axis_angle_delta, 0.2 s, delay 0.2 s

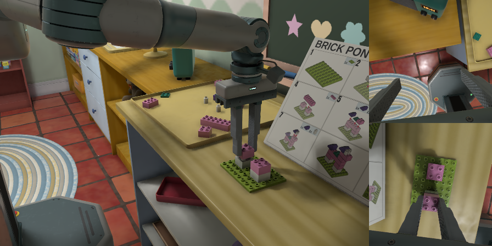R 540 -619 52, 0 0 -100, -100 1 0, 30. L 489 183 317, 0 0 -100, 0 -100 0, 128. Base. Camera 133 -1222 442, 36 84 -41, 91 -41 -5

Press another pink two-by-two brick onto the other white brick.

right position: -0.1 0.0 -1.6; rotation: 0.10 0.36 0.93 0.7; gripper: 0.0
left position: 0.0 0.0 0.0; rotation: -1.00 -0.02 0.01 0.1
base: 0.0 0.0 0.0
